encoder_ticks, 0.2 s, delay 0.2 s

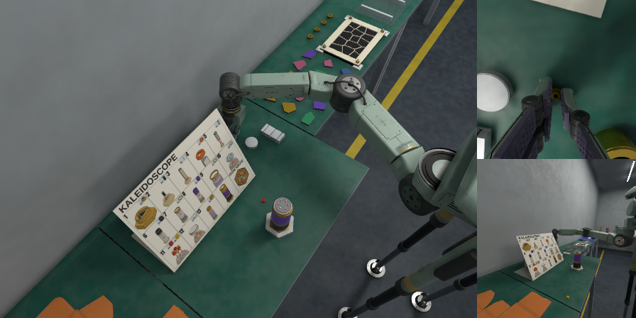R joints 30 96 -93 67 -83 89 114, 864 43 24, 0 0 -100, 98 22 0, 10. Torso joints 617. Base. Camera 357 626 1088, 34 -40 -85, -80 -61 -3
2384,3139,987,2807,1101,3064,3349,10,617,0,0,2048

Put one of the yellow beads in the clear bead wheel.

2450,3177,1037,2943,1126,3104,3424,8,618,0,0,2048
